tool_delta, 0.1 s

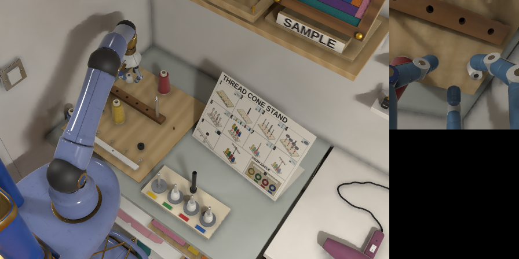R -201 1315 1233, 1 100 6, -68 -4 73, 43, tips 0 -29 146, 26 15 147, -26 15 147. Base. Camera 1439, 3 80 59, 100 -4 0

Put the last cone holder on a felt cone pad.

R480545514498498497500t500500500i500501500m499500499 B500500500
